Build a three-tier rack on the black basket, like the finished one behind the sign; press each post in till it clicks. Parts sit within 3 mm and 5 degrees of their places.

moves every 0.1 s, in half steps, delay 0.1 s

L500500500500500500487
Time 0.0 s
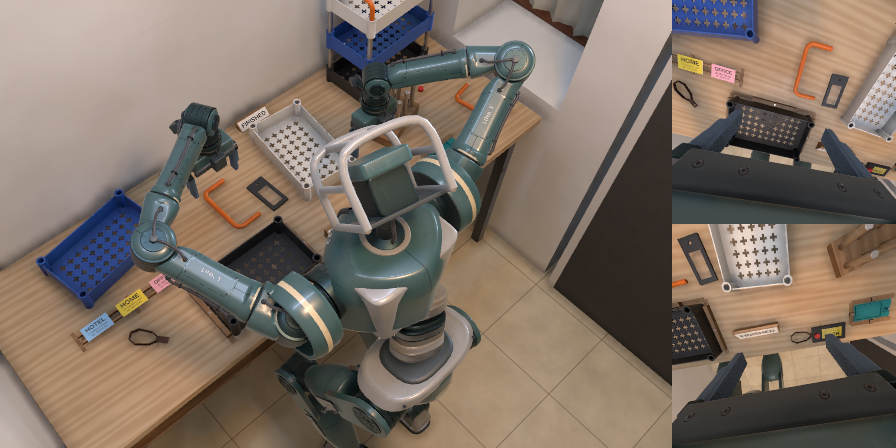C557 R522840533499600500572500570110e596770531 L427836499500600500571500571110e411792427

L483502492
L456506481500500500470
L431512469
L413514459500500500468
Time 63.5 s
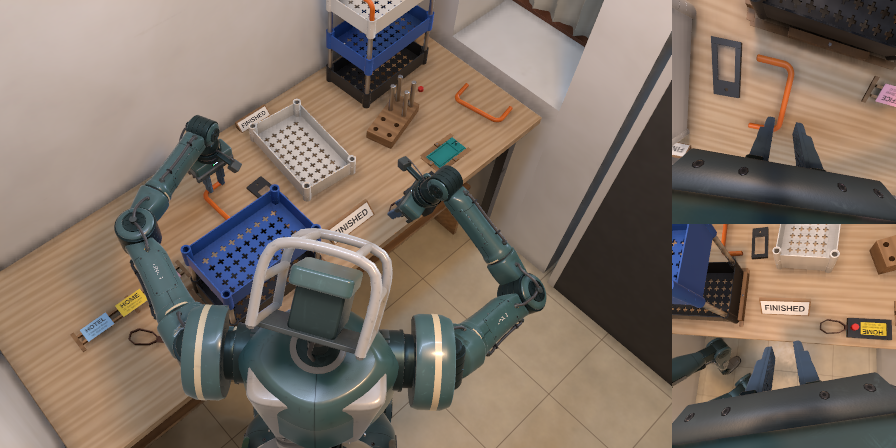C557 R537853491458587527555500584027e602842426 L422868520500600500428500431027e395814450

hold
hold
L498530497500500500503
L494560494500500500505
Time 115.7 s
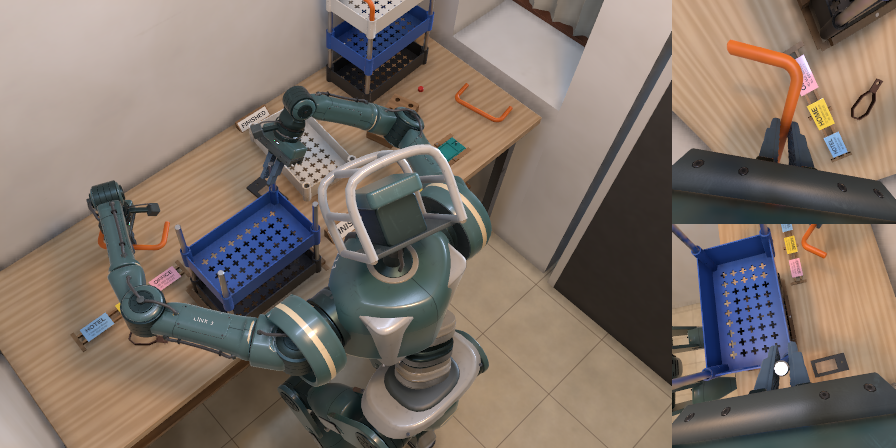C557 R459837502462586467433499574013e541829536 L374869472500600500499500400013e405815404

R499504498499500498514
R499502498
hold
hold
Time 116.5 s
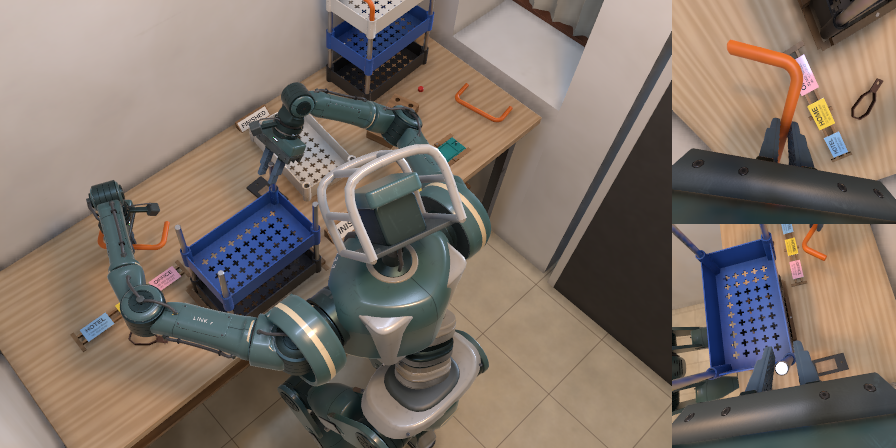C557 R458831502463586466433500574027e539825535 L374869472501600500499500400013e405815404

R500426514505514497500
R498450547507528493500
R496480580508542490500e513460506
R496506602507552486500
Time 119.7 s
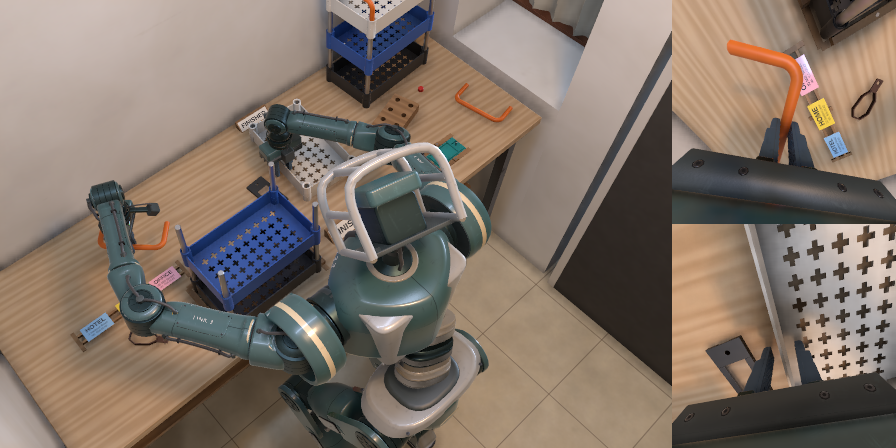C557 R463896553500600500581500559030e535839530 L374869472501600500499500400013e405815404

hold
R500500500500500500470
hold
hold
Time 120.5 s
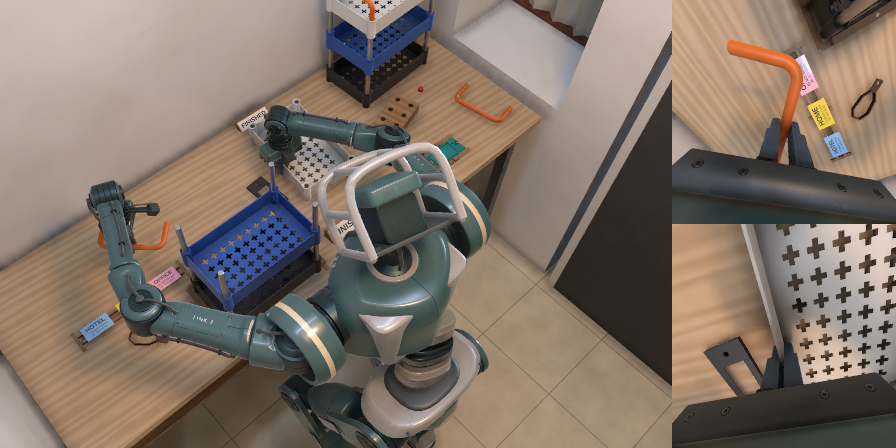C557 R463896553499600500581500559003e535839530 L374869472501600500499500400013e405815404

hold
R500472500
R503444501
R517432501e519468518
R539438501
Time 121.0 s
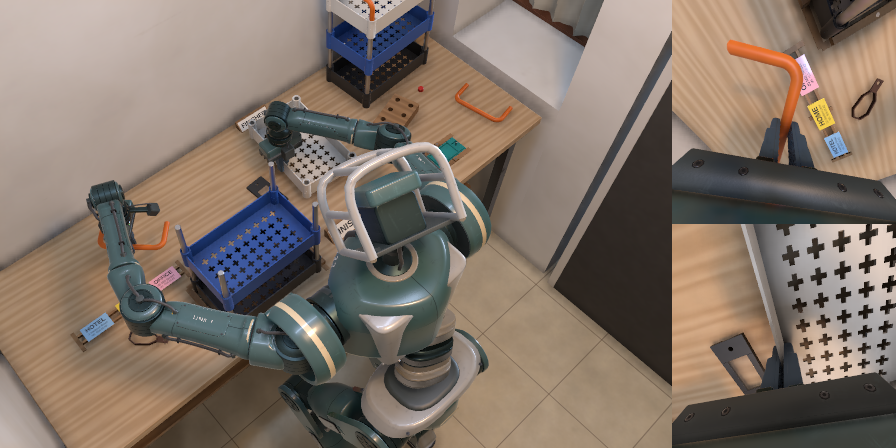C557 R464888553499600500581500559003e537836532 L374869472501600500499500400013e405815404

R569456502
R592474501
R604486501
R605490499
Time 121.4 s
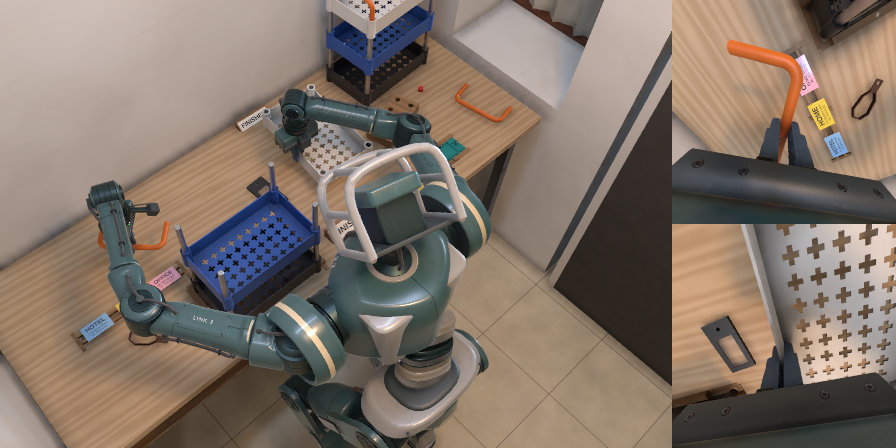C557 R480880553499600501581500559003e556835538 L374869472501600500499500400013e405815404

R605494499
R605494499
R605494499
R603494499499500498500
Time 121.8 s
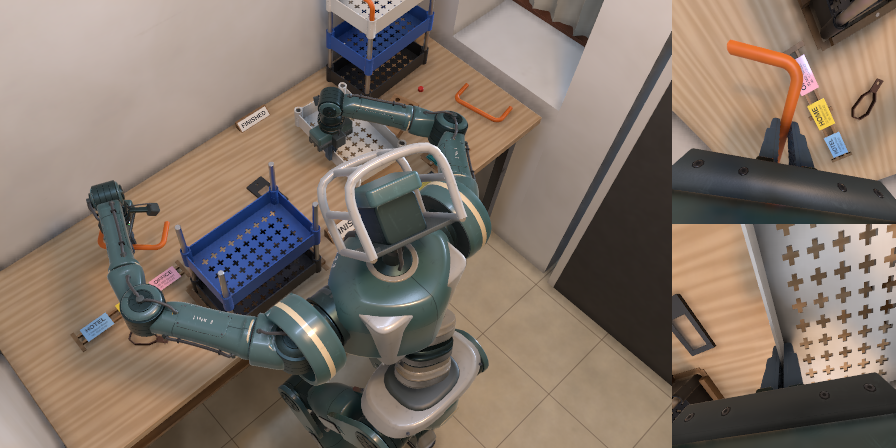C557 R503878553499600501581500559003e579834537 L374869472501600500499500400013e405815404

R585494501
R560496501e554480488
R532498501
hold
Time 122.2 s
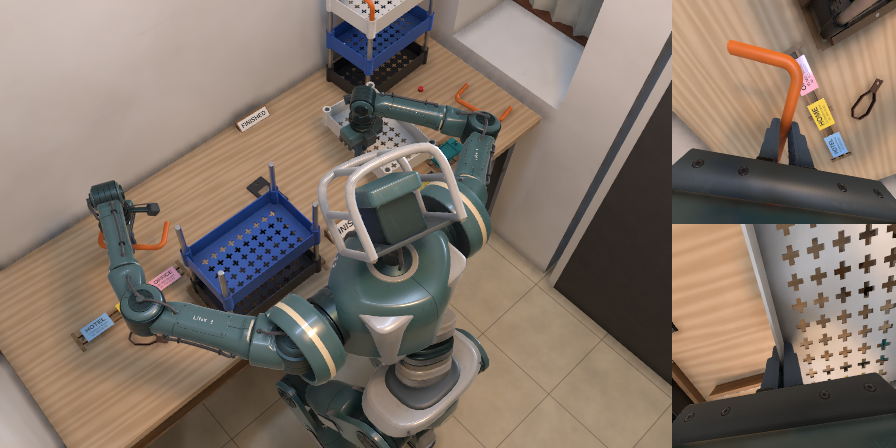C557 R519877553499600500581500559003e592830535 L374869472501600500499500400013e405815404

hold
hold
B497502504
B487508518
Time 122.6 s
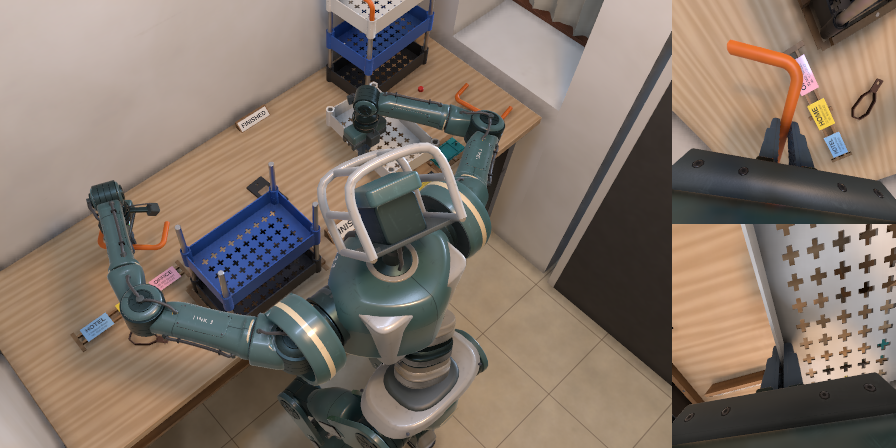C557 R519877553500600500580501560003e591830534 L374869471501600500500500400013e405815403

B474514536
B463520552
B457522560
B456522560
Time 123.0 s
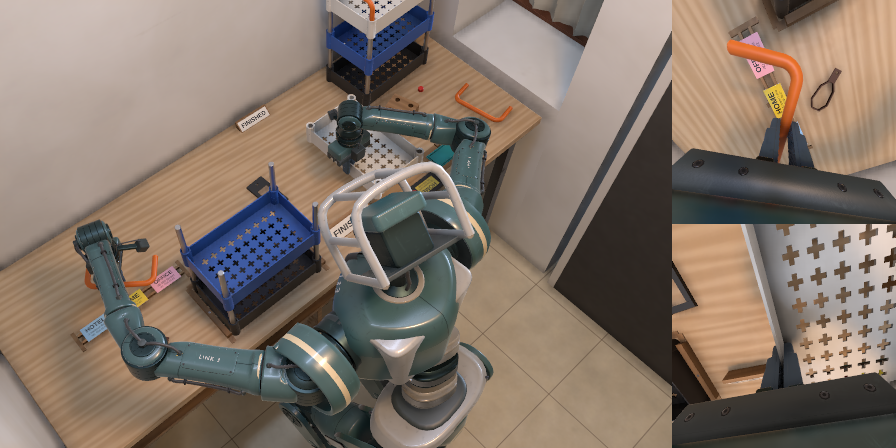C557 R504877534500600500571500570003e578830526 L372869432501600500514500401013e413815370

B462520552
B472515539
B486508521
hold
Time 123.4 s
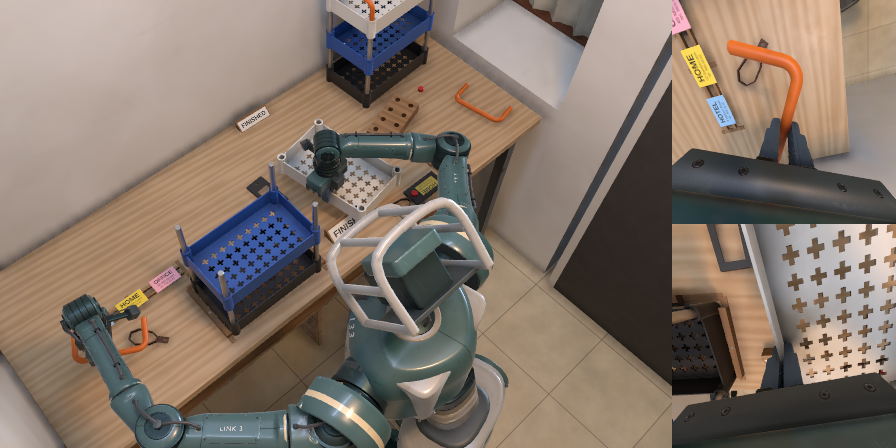C557 R494877515500600500562500579003e568830517 L375869398500600501526501403013e423815341

hold
hold
hold
hold
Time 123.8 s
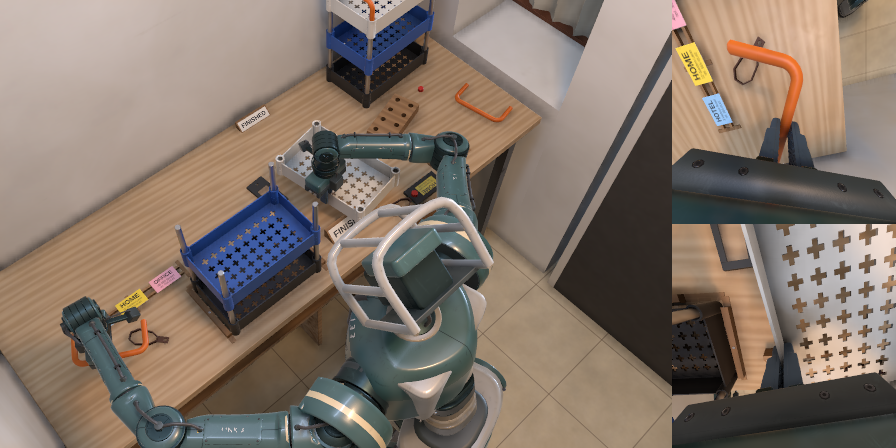C557 R494877516500600500562500578003e568830517 L375869400501600500526500403013e423815342

hold
hold
Re501490502
Re501472504
Re503466505
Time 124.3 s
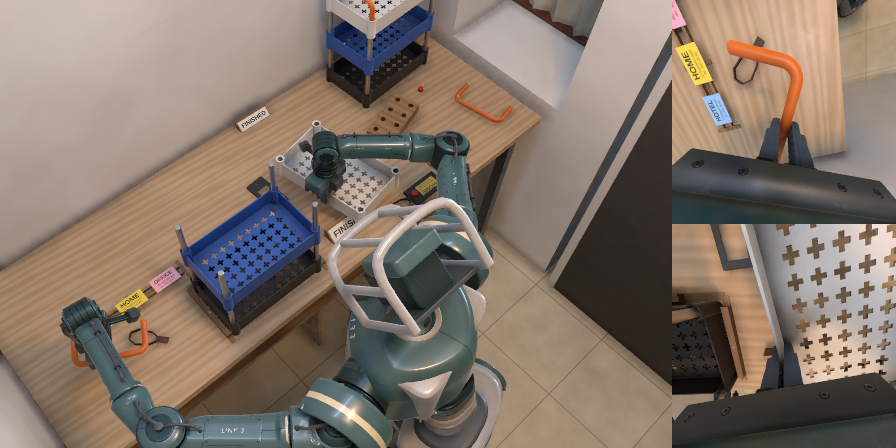C557 R494877516500600500562500578003e568828518 L375869400500600500526500403013e423815342

Re501466504
Re502466503
Re499466503
Re499464503
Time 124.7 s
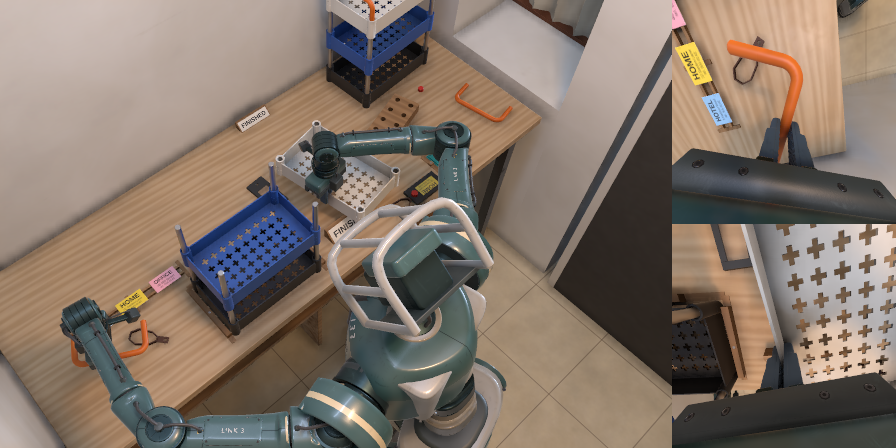C557 R494877516499600500562501578003e569820518 L375869400500600500526500403013e423814342

R501498502e497466502
hold
hold
hold
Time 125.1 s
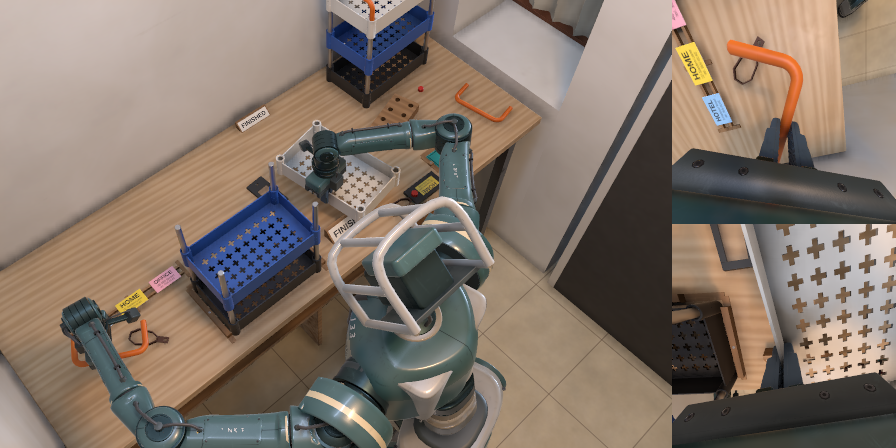C557 R494877516499600500562501578003e568816518 L375869400501600500526500403013e423814342

Re491438497 Le499500498
R500498500502500499500e488422496
R503494505e491430494
Re488450493
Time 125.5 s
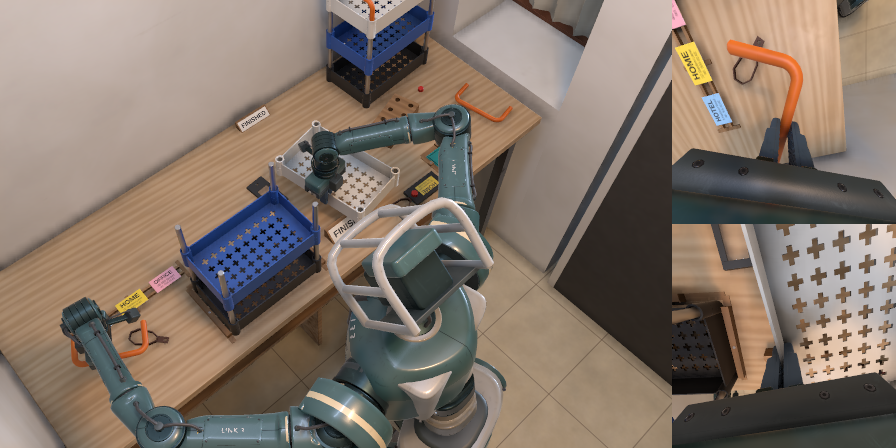C557 R493877516499600500562501578003e567805518 L375869400501600500526500403013e423814342

Re488460493
hold
hold
hold
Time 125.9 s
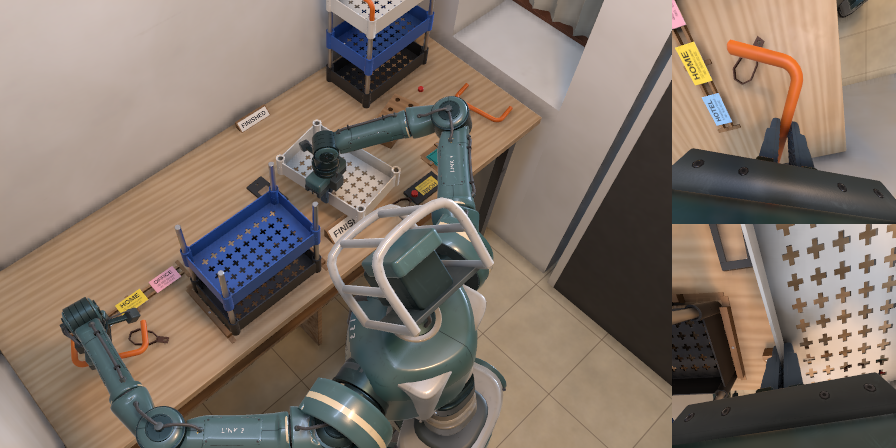C557 R494877516500600500562501578003e565800517 L375869400501600500526500403013e423814342

R500494500502498499500
R500470500502492499500
R500440500500484500500
R502414499500476500500
R501400497502472499500
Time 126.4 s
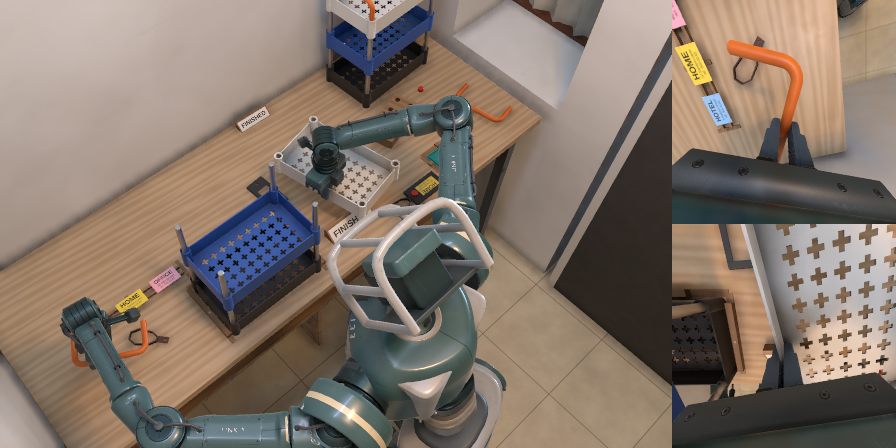C557 R494869516499600499555501583003e568798516 L375869400501600500526500403013e423814342

R499392496502470499500
R500392493502470499500e505466489
R501394490502470499500e499464488
R499394488500470500500e497464488
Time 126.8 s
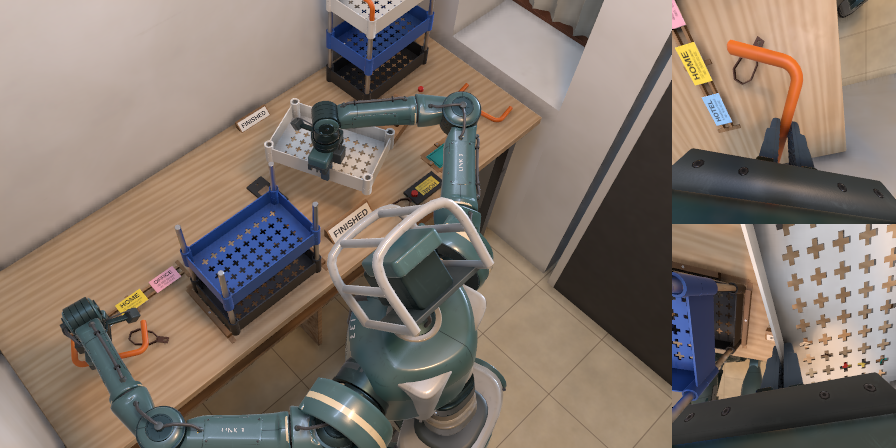C557 R494846515499600500535500594003e569791514 L375869400501600500526500403013e423814342

R500394486500470500500e494464487
R501396480502470499500e488464486
R501398473502470499500e484462484
R500402464500470500500e485460481
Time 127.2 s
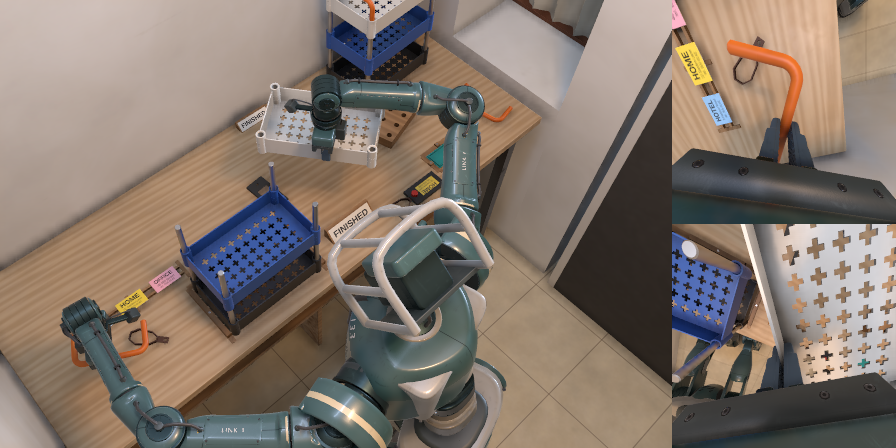C557 R494823511500600500512500599003e567783511 L375869400501600500526500403013e423814342

R499410452500470500500e485460481
R500424442502472499500e485464481
R501450430502474499500e489472483
R501476418500474500500e491478487
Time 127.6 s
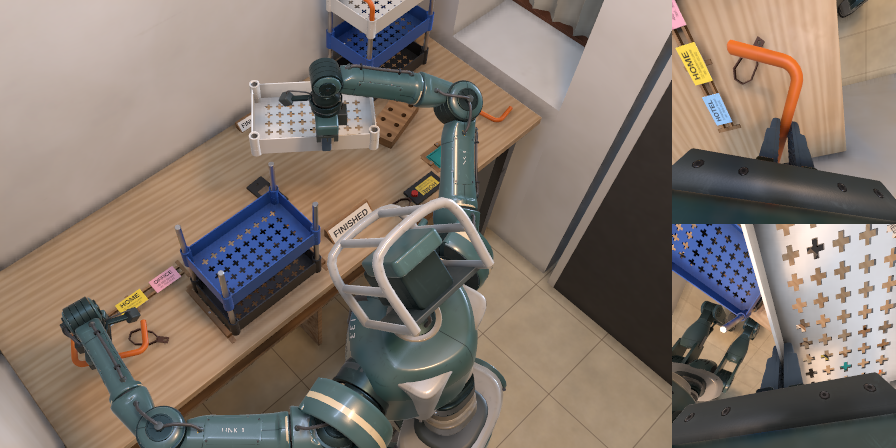C557 R494805499500600500490500599003e563776507 L375869400500600500526500403013e423814342

R489496408500472500500e481478486
R475510404500470500500e466478484
R457516406500470500500e448476479
R444514412500470500500e433476475
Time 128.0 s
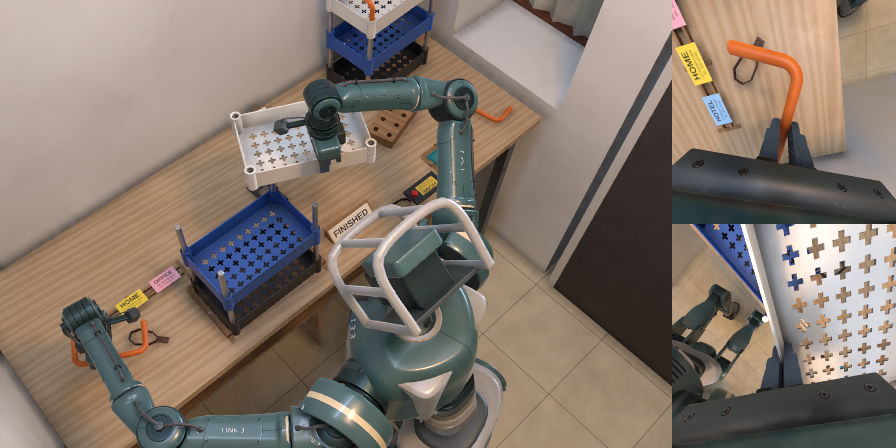C557 R491804479500600500468500595003e556770503 L375869400501600500526500403013e423814342

R433512417501470502500e424478469
R426514425499470503500e419482465
R422514430498470501500e417488462
R423518436500472500500e417496459
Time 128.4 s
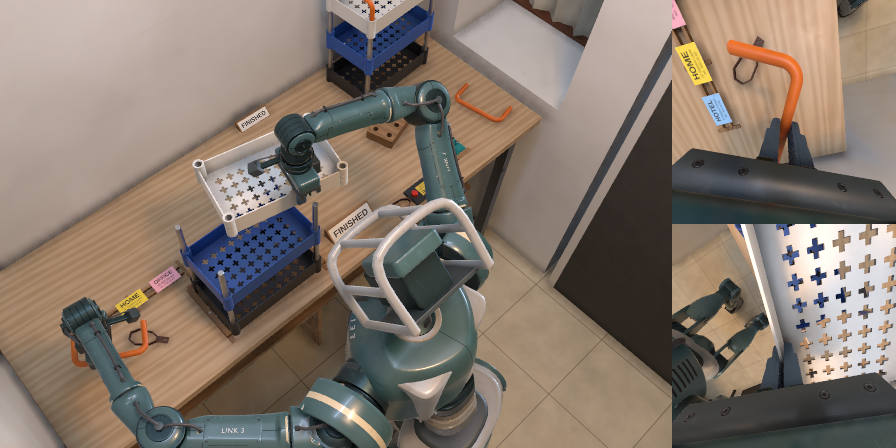C557 R476807462501600500447501585003e538766496 L375869400500600500526500403013e423814342

R438530450501474502500e435506471
R457540468499480503500e457514486
R478532486499490503500
R493518497
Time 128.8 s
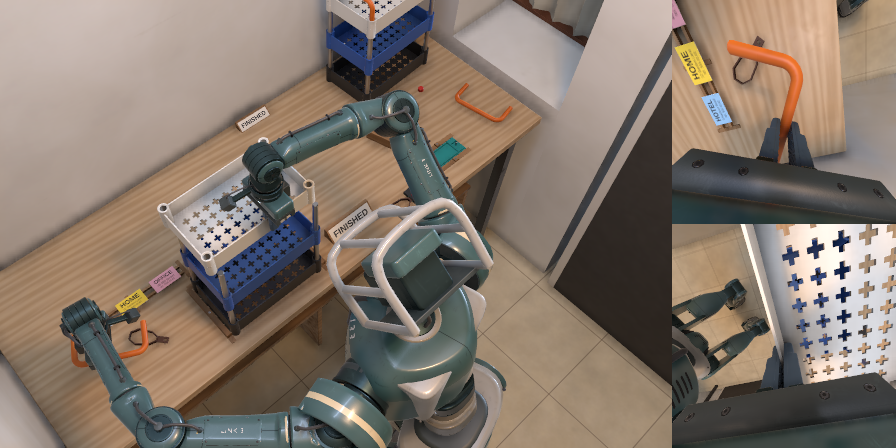C557 R465814452501600499433501574003e527768491 L375869400501600500526500403013e423814342

hold
hold
hold
hold
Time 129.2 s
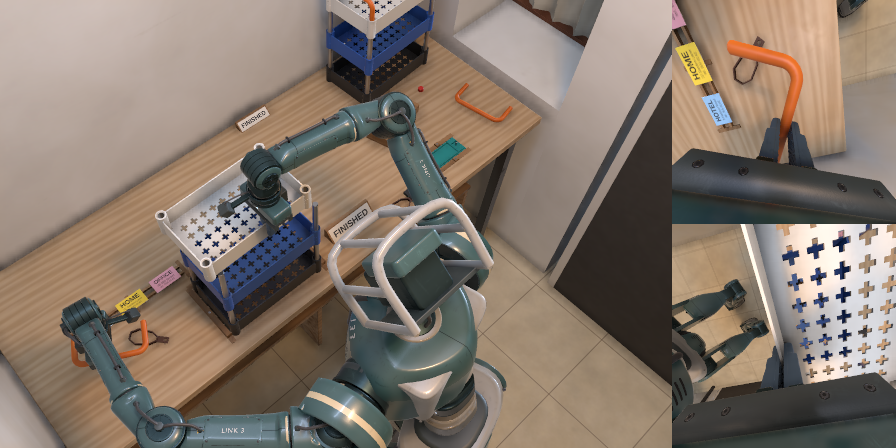C557 R464816452500600499433501574003e527769492 L375869400501600500526500403013e423814342

hold
R498498501
R499498503
R499498503501498502500
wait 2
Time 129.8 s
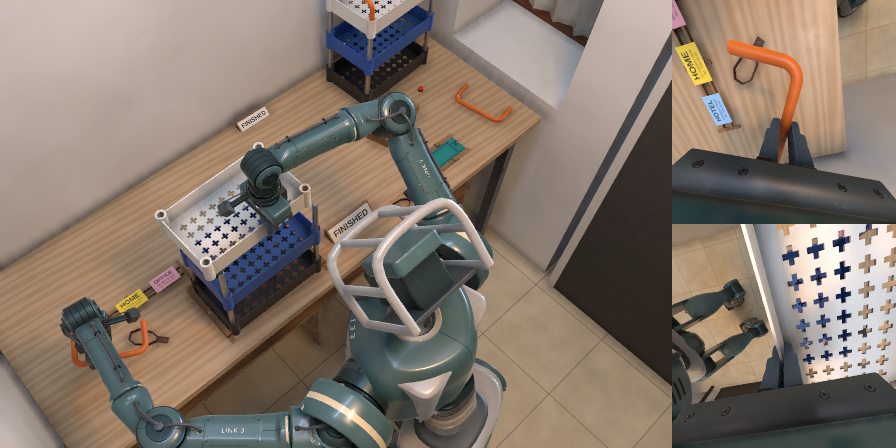C557 R464816452500600500432500573003e527769492 L375869400501600500526500403013e423814342

R509504506
R518510512498502501500
R520512516
R518512517499502503500
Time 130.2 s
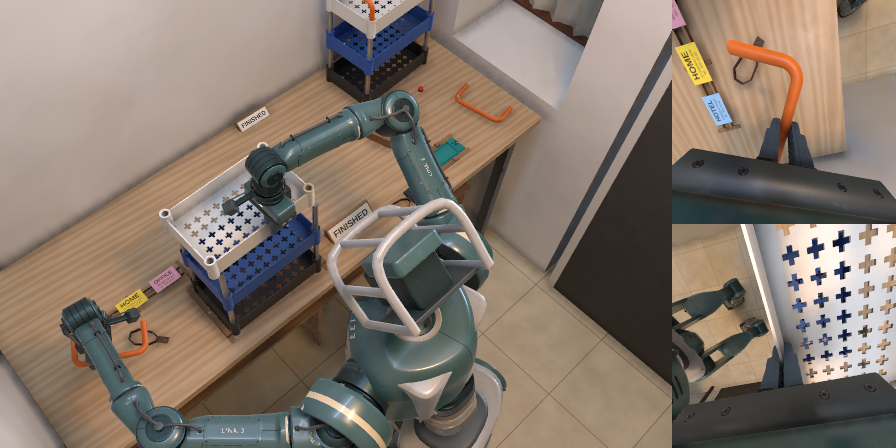C557 R467817454500600499433501574003e530770495 L375869400501600500526500403013e423814342

R512518511
R507524507
R502526503e502504506
R501526502e501504504
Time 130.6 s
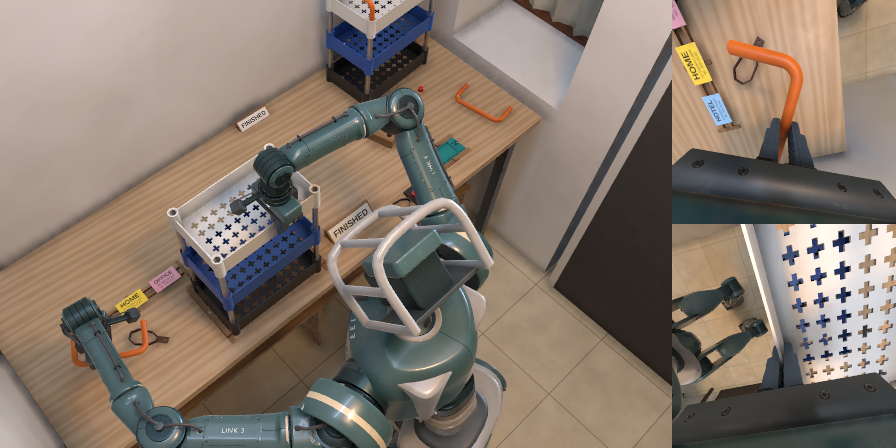C557 R469822456499600499433500575003e532772498 L375869400501600500526500403013e423814342

R501526502e499508506
R501524502e499508506
R501514502e499504503
Re500502500
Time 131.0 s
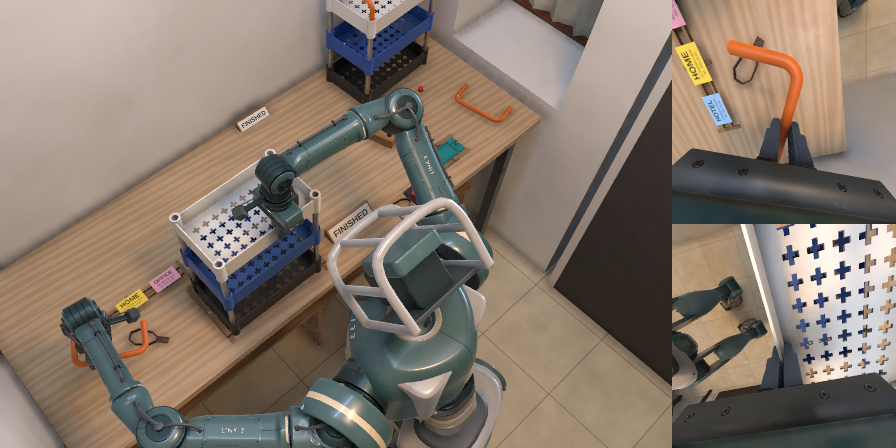C557 R469826456498600499433500575003e532773499 L375869400500600500526500403013e423814342

hold
hold
R501504502 L496482501499492513500
R500502500499500498524 L492466498496482527500
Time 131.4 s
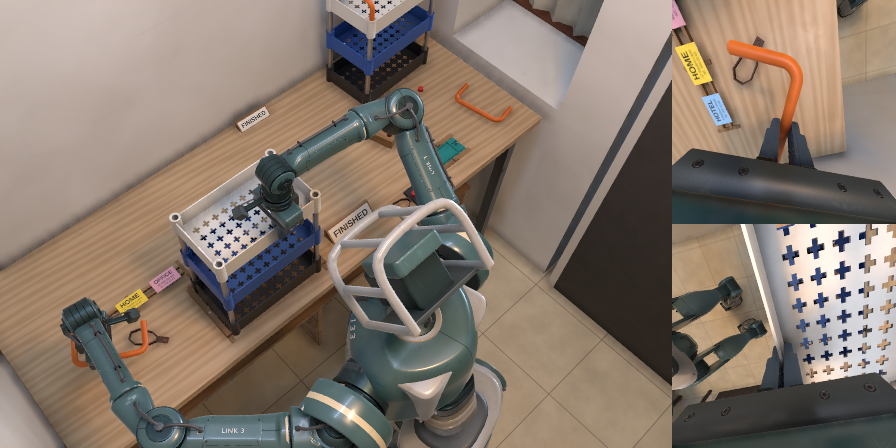C557 R469826456498600499433500575003e532773498 L374868400497600500528501404013e423814341

R500500500 L492458496496476529500
R500496500 L492456496497474528500
R500476500 L494456494499474524500
R500452500 L494454494501472523500
